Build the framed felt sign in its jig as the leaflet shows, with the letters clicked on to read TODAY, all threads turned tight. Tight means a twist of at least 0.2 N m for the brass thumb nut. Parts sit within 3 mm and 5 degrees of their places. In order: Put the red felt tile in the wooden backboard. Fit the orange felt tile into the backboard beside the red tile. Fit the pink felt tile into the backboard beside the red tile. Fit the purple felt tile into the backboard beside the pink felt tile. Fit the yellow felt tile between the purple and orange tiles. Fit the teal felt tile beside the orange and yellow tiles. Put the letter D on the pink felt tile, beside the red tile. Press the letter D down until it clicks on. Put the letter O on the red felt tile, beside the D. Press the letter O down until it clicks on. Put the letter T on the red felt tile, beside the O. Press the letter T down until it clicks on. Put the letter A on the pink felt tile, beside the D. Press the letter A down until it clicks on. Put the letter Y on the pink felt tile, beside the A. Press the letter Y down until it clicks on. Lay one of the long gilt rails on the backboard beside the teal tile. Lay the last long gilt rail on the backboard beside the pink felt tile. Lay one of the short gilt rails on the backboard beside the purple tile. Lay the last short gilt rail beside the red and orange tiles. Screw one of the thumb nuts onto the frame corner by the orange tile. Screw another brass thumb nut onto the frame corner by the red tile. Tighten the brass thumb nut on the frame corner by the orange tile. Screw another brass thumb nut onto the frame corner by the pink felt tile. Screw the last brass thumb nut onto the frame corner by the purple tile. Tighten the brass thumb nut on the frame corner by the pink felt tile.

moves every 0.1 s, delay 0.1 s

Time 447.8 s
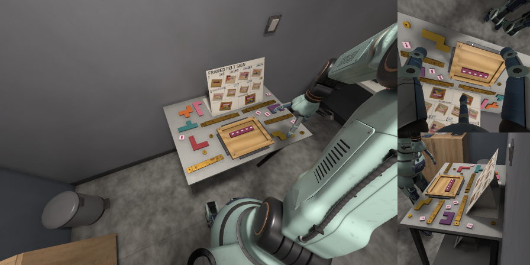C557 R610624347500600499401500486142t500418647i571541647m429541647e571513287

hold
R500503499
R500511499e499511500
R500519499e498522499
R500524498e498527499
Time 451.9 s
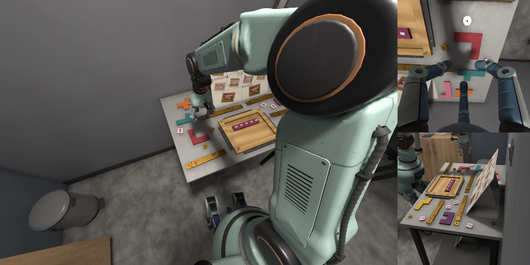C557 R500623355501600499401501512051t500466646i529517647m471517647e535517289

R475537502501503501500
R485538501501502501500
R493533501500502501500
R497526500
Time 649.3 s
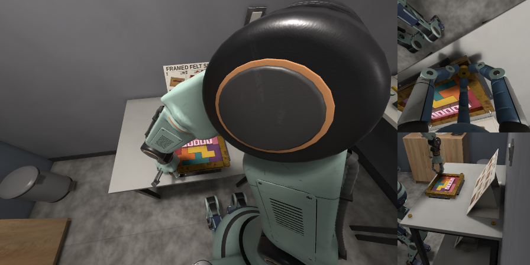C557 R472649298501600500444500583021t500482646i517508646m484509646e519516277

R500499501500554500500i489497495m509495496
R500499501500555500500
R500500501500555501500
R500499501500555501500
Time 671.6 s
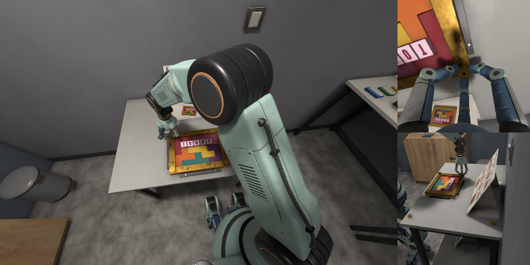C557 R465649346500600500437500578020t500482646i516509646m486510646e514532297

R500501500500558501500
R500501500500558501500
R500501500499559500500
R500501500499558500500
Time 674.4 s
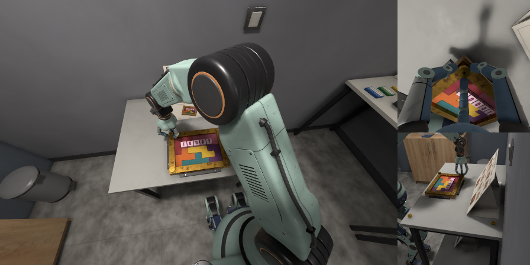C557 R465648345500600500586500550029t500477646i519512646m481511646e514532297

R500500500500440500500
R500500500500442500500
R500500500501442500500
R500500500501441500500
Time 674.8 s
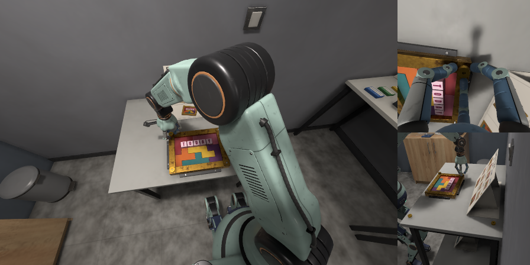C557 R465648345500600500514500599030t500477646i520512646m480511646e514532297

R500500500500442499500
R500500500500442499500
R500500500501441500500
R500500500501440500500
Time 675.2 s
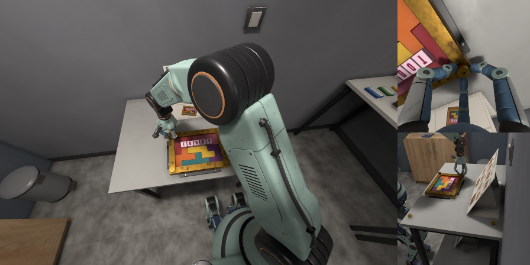C557 R465648345500600500432500573030t500477646i520512646m480511646e514532297

R500500500500441500500
R500500500500441500500
R500500500501441500500
R500500500501441500500
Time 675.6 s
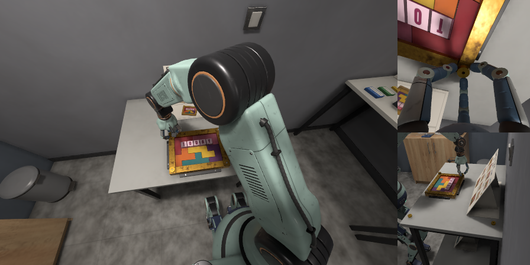C557 R465648345499600500402499481030t500477646i520512646m480511646e514532297

R500500500501440499500
R500500500501441499500
R500500500500441500500
R500501500500441500500
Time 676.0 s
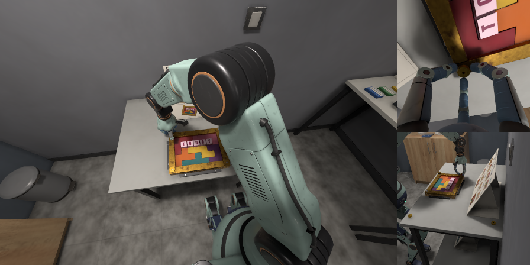C557 R465648345500600500454500411030t500477646i520512646m480511646e514532297

R500501500501441500500
R500500500501440500500
R500500500501444500500
R500501500500467500500
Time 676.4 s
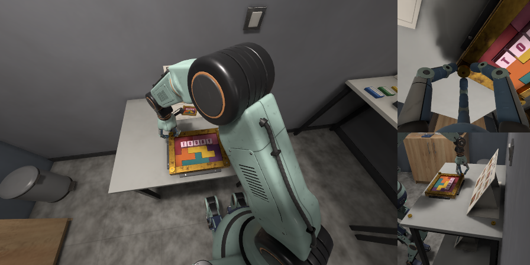C557 R465648345500600500531500405030t500477646i520512646m480511646e514532297

R500500500500488500500
R500500500
hold
R500500500500501500500t500504500i496498500m504498500
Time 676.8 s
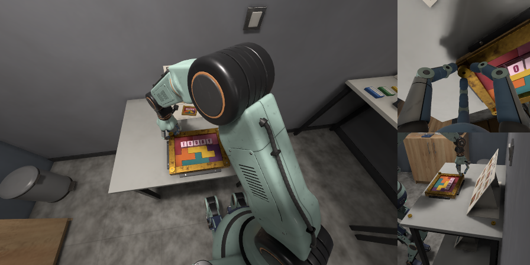C557 R465648345500600500558500418030t500477646i520512646m480511646e514532297

R500500500500506500500
R500500500500511500500t500504500i496498500
R500500500500513500500t500504500i496497500m504498500
R500500500500515500500t500499500i500500499m501499500
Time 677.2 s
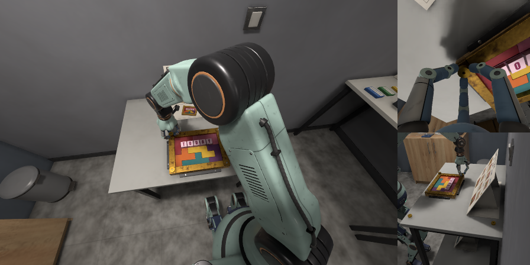C557 R465648345500600500548500412023t500481647i517510647m483510646e514532297

R500500500500526500500t500503499i495498498m503497498
R500500500499538500500t500506497i491496496m507495496
R500500500499549500500
R500500500500556500500t500507497i491496496m507494496
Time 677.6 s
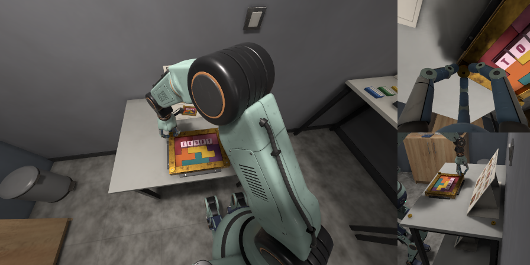C557 R465648345500600500514500401022t500481647i517509646m485510646e514532297

R500500500500558500500t500508497i490496496m508494496
R500500500499559500500t500508496i489495495m509493495
R500500500499558500500
R500500500500559500500
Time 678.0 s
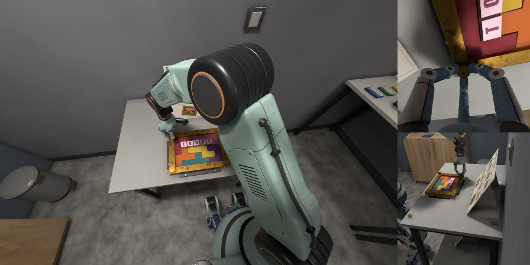C557 R465649345500600500433500426021t500481646i516509646m484509646e514532297

R500500500500559500500t500508497
R500500500499559501500
R500500500499558501500
R500500500499559500500
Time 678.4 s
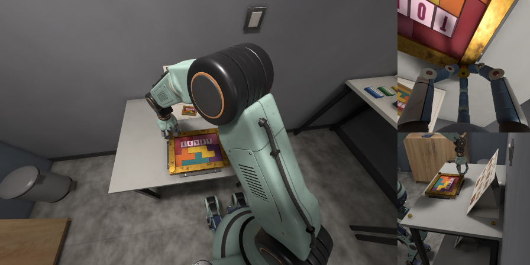C557 R465649345500600500400500506021t500481646i516509646m484509646e514532297

R500500500500559500500
R500500500500560500500
R500500500499559500500
R500500500499559500500
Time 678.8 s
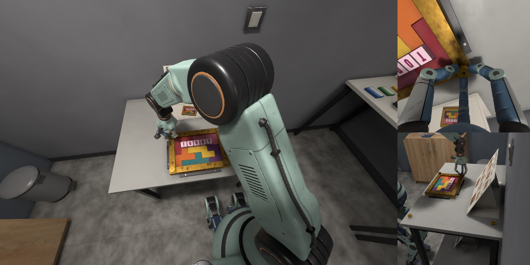C557 R465649346500600500442500582021t500482646i516509646m484509646e514532297

R500500500500558500500
R500500499500559500500
R500500499500558501500
R500500500500559501500
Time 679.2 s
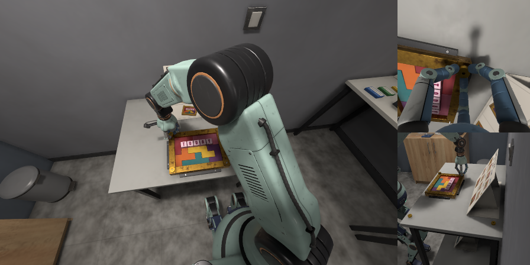C557 R465649345500600500528500596021t500482646i516509646m484509646e514532297

R500500500499560500500
R500500500499559500500
R499500500500558500500
R499500500500559500500
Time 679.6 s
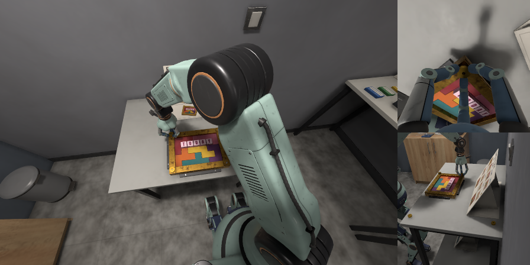C557 R465649345500600500592500538021t500482646i516509646m484509646e514532297

R500500500500558500500
R500500500500556500500
R499500500500534500500
hold
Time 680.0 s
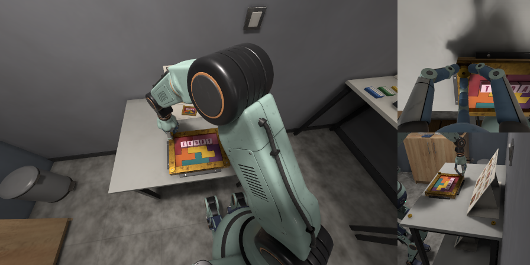C557 R465649346500600500589500454021t500482646i516509646m484509646e514532297

hold
R500500500500500500500
hold
R500500500500499500500t500506497i493496496m508495496
R500500500500494500500t500502499i497498499m503498499
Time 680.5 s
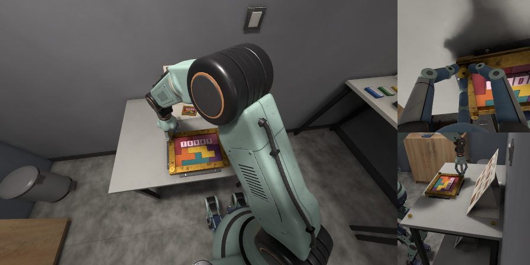C557 R465649345500600500583500445021t500482646i516509646m484509646e514532297

R500500500500489500500t500499500i501501500m499501500
R500499500500487500500t500497500i503501500m497502500
R500499500500485500500t500497500i503501500
R500500500500474500500
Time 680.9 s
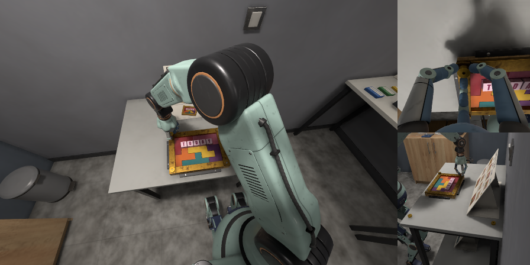C557 R465648345500600500593500462026t500479646i518511646m482511646e514532297

R500500500500462500500i502501500m499501500
R500500500500451500500t500499500m499501500
R500500500501444500500t500499500
R500500500501442500500m499500500
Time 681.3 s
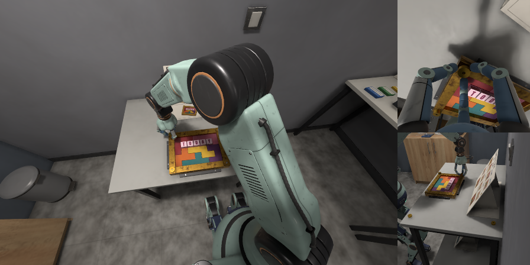C557 R465648346500600500598500520029t500478646i520512646m481512646e514532297

R500500500500441500500
R500500500500441500500
R500500500500441500500
R500500500500440500500
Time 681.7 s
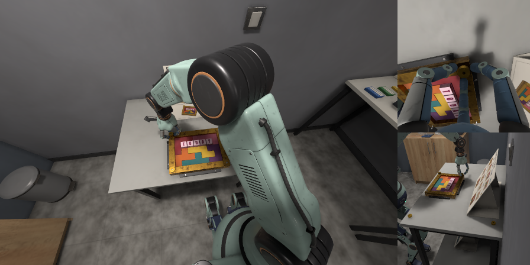C557 R465648345500600500546500589030t500477646i520512646m480511646e514532297

R500500500500441500500
R500500500501441500500
R500500500501441500500
R500500500500441500500
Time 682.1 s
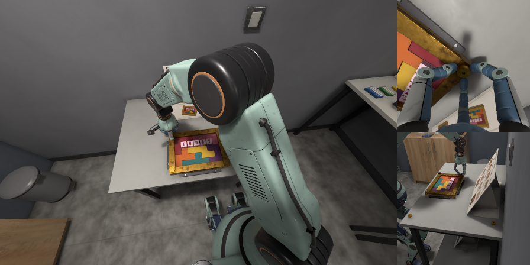C557 R465648345500600500459500591030t500477646i520512646m480511646e514532297

R500500500500441500500
R500500500501442500500
R500500500501441500500
R500500500501442499500
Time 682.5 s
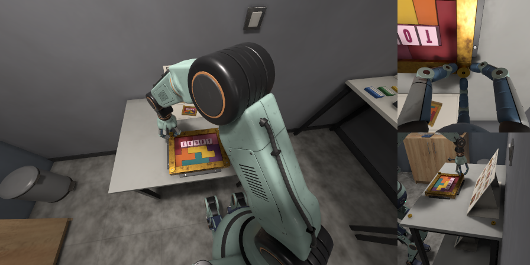C557 R465648345499600500403499524030t500477646i520512646m480511646e514532297

R500500500501441499500
R500500500500441500500
R500500500500442500500
R500500500501442500500
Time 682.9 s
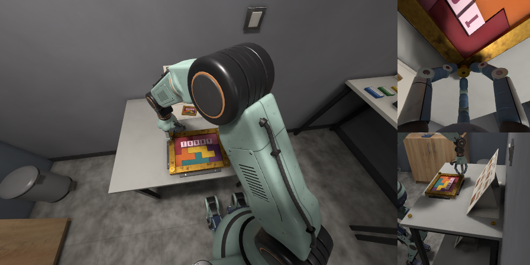C557 R465648345500600500427500431030t500477646i520512646m480511646e514532297

R500500500501441500500
R500500500501441500500
R500500500501442499500
R500501500501441499500
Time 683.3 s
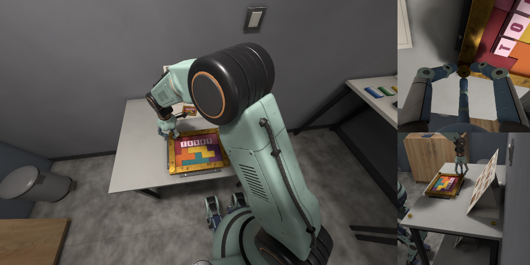C557 R465648345500600500508500400030t500477646i520512646m480511646e514532297

R500501500500444500500
R500500500500466500500
R500500500500488500500
hold
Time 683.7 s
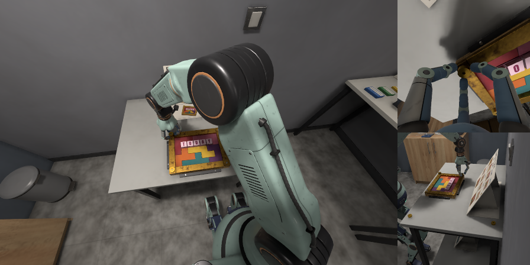C557 R465649345500600500558500418030t500477646i520512646m480511646e514532297

hold
R501500500500506500500t500504500i496498500m504498500
R500500500500511500500
R500500500500513500500t500504500i496498500
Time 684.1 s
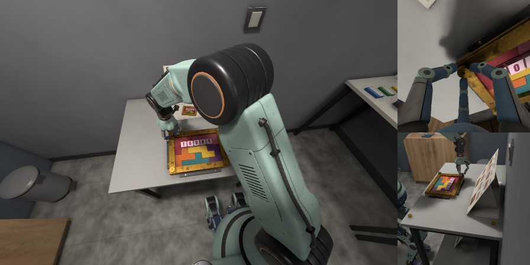C557 R465649345500600500551500414025t500480646i518510647m482510646e514532297

R500500500500515500500t500504500i496497500m504498500
R500500500500526500500t500501499i498499499m501499499
R500500500500539500500t500504498i494497497m505496497
R500500500499549500500t500507497i490495495m509494495
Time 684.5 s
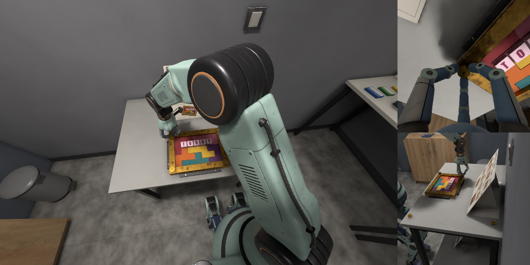C557 R465649345500600500522500403023t500481647i517509647m484510647e514532297

R500500500499556500500t500509497i489495495m510493495
R500500500500559500500
R500500500500559500500
R500500500500559500500t500507496
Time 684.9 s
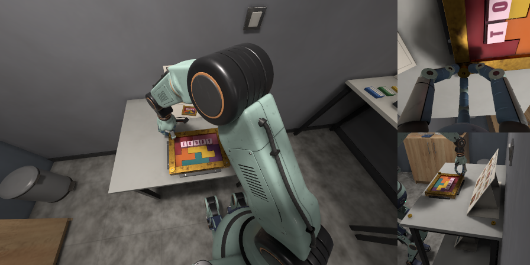C557 R465649345500600500442500419021t500482646i516509646m484510646e514532297

R500500500499558500500
R500500500499558501500
R500500500500559501500
R500499500500559500500
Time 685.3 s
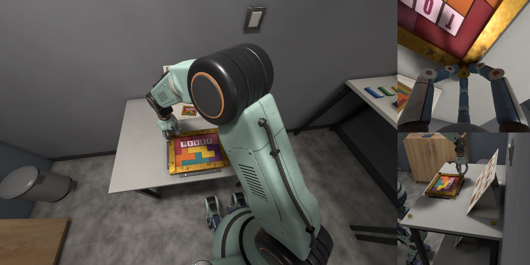C557 R465649345500600500400500506021t500482646i516509646m484509646e514532297

R500499500499558500500
R500500500499559500500
R500500500500559500500
R500500500500559500500
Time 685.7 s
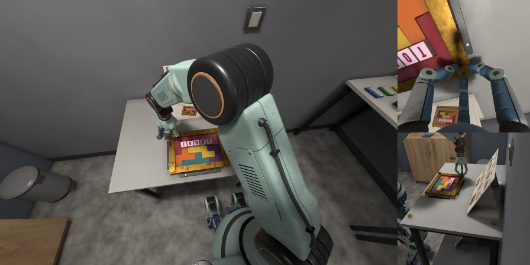C557 R465649345500600500434500575021t500482646i516509646m484509646e514532297

R500499500499558501500
R500499500499558501500
R500500500500558500500
R500500500500559500500
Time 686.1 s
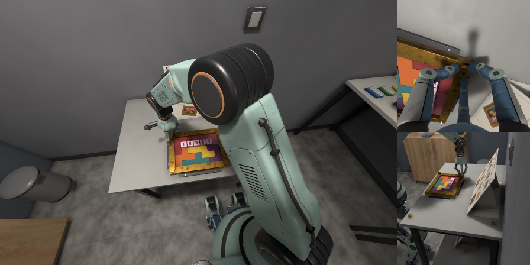C557 R465649346500600500528500596021t500482646i516509646m484509646e514532297

R500499500500559500500
R500499500499559500500
R500500500499559500500
R500500500500559500500
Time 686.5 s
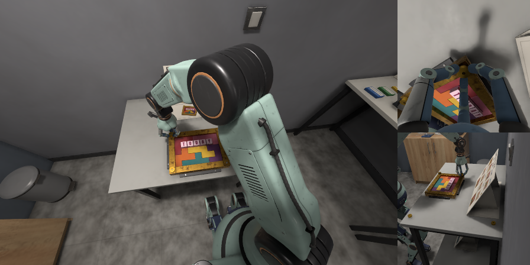C557 R465649345500600500587500549021t500482646i516509646m484509646e514532297

R500499500500559500500
R500499500500559500500
R500500500500555500500
R500500500500533500500
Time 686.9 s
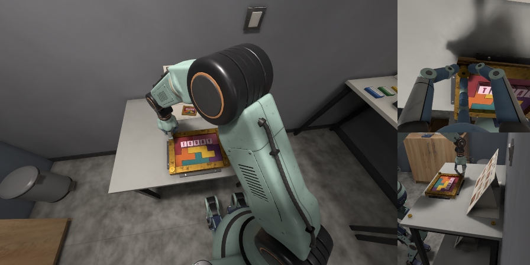C557 R465649345500600500589500454021t500482646i516509646m484509646e514532297

R500499500500512500500
hold
Rt500507497m509493495
hold
hold
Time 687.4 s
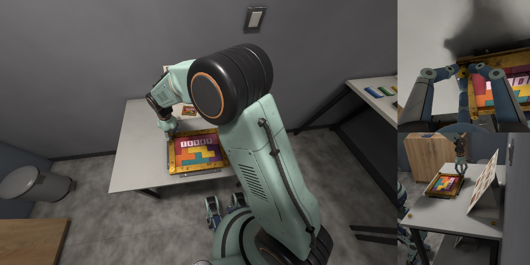C557 R465649345500600500583500445021t500482646i516509646m484509646e514532297

hold
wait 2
R500499500500495500500t500504499i494497498m505496498
R500499500500489500500t500499500i499500500m501500500
R500499500500487500500t500498500i502501500m498501500
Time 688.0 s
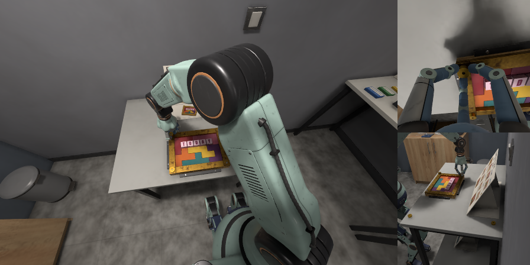C557 R465649345500600500586500449022t500481646i516510647m484509646e514532297

R500499500500485500500t500497500i503501500m498502500
R500499500500474500500
R500499500500462500500t500499500
R500500500500451500500i502501500m499501500
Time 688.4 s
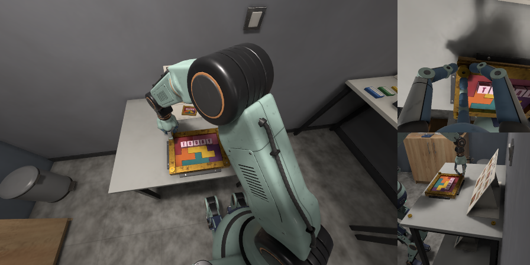C557 R465648346500600500598500481027t500478646i518511647m482510646e514532297

R500500500501444500500t500499500m499501500
R500500500501442500500m499501500
R500500500500440500500m499501500
R500500500500442500500
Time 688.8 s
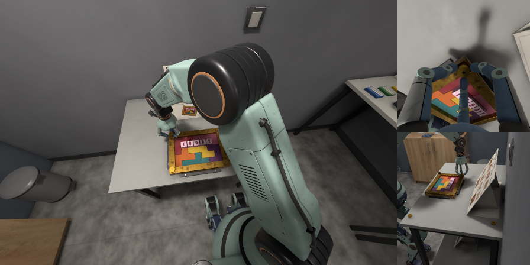C557 R465648346500600500579500561030t500477646i520512647m481511646e514532297

R500500500500441500500
R500500500500441500500
R500501500500441500500
R500501500501441500500
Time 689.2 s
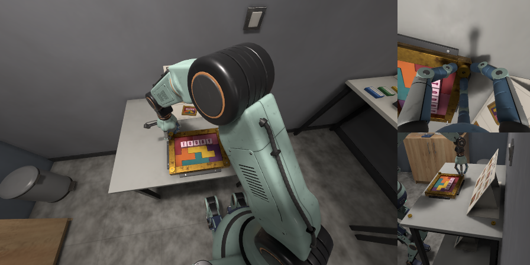C557 R465648345500600500490500600030t500477646i520512647m480512646e514532297

R500500500501442500500
R500499500500442500500
R500500500500442499500
R500500500501441499500
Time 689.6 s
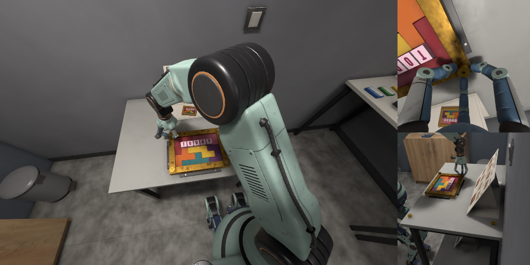C557 R465648346500600500423500564030t500477646i520512647m480512646e514532297

R500500500501441500500
R500500500500442500500
R500500500500442500500
R500500500500440500500
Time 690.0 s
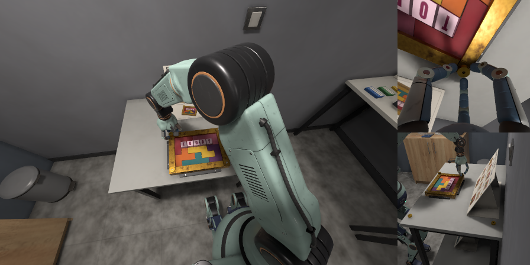C557 R465648345500600500405500470030t500477646i520512647m480512646e514532297

R500500500501441500500
R500500500501441500500
R500500500501441500500
R500500500501441500500
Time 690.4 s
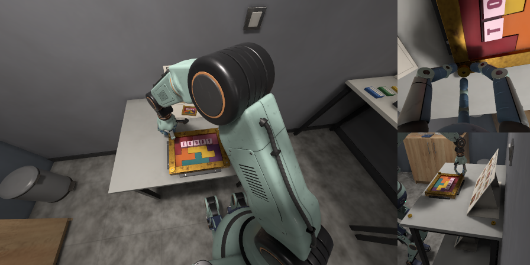C557 R465648346500600500454500411030t500477646i520512647m480512646e514532297

R500500500501441499500
R500501500501442499500
R500501500500445500500
R500500500500466500500
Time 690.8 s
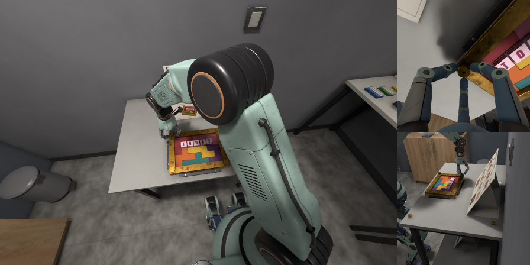C557 R465649346500600500541500409030t500477646i520512647m480512646e514532297

R500500500500489500500
hold
hold
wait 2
R500500500500505500500t500504500i495497500m504497500
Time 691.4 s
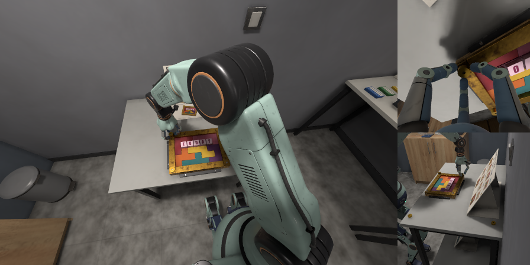C557 R465649345500600500558500418030t500477646i520512647m480512646e514532297

R500500500500511500500
R500500500500513500500t500504500m504497500
R500500500500515500500t500504500i499499499m504498500
R500500500500526500500t500502499i496498498m503498498
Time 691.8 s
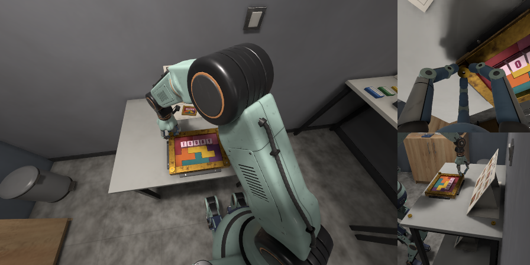C557 R465649346500600500547500412023t500480646i517510647m483510647e514532297

R500500500500538500500t500504498i491496496m507495496
R500500500500549500500t500507496i488494494m509493494
R500500500499556500500t500508496i487494494m510493494
R500500500499559500500m510494495
